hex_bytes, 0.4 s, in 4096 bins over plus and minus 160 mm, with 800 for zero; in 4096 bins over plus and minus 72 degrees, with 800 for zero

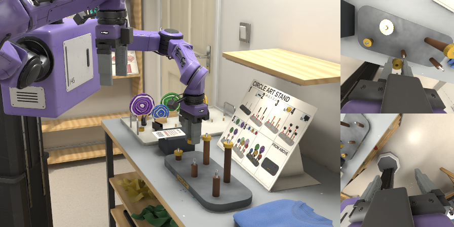R -134 236 1047, 0 100 0, -23 0 -97, 94. L 73 516 1361, -1 100 1, 48 1 -88, 27. Base. Camera 665, 0 30 95, 100 0 0

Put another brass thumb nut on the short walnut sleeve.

8008008008008008000007C289B80D8007FF7A6CB5800800800
